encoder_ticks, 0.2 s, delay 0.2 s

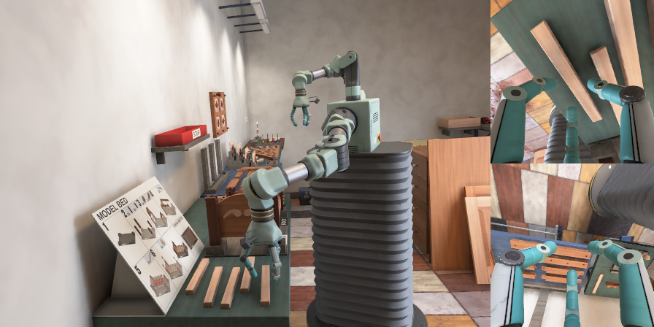R joints -15 132 27 117 -78 93 101, 363 -321 341, 0 0 -100, 0 100 0, 52, tips 0 -34 147, 29 17 147, -30 17 147. L joints 121 108 -122 48 -126 99 -63, 102 821 41, 0 1 -100, 92 39 0, 52, tips 0 34 147, 29 -17 147, -29 -17 146. Torso joints 352. Base. Camera -304 1671 506, 46 -87 -17, -89 -45 -8
1879,3553,2360,3382,1159,3109,3196,52,0,-34,147,29,17,147,-30,17,147,3420,3273,663,2598,618,3171,1327,52,0,34,147,29,-17,147,-29,-17,146,352,0,0,2048

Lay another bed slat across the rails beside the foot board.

1879,3553,2360,3382,1159,3109,3196,52,0,-34,147,30,17,147,-30,17,147,3481,3272,571,2565,661,3126,1326,27,0,21,147,17,-10,147,-18,-10,146,352,0,0,2048
